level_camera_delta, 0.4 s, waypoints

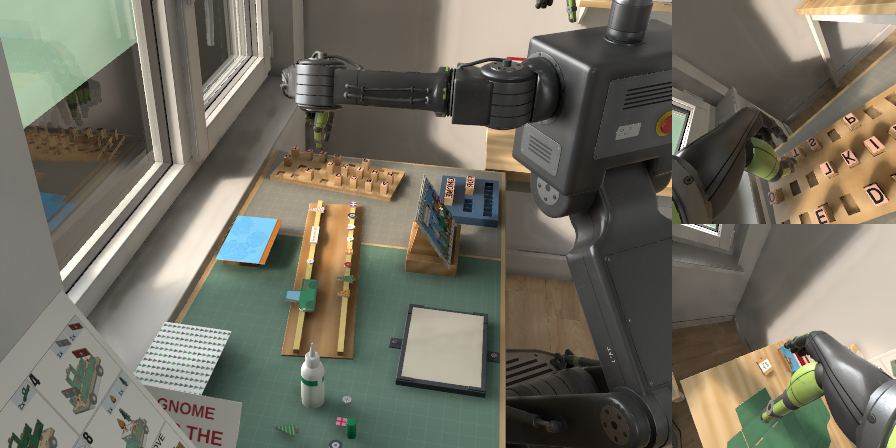R 516 489 1667, 0 100 0, -39 0 92, 96, tips 15 -12 123, 21 106 124, 4 106 125, -13 107 122, -28 104 102. L -25 782 1574, 0 100 0, -34 0 -94, 16, tips 15 -25 125, 15 -69 126, 7 -43 74, -10 -40 66, -22 -39 59. Base. Camera 853, 0 55 84, 100 -1 0

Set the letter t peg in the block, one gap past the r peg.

R500500500500500500500 L499514501500499500501t500500500i500500500m500500499r500500500l500500500 B500500500
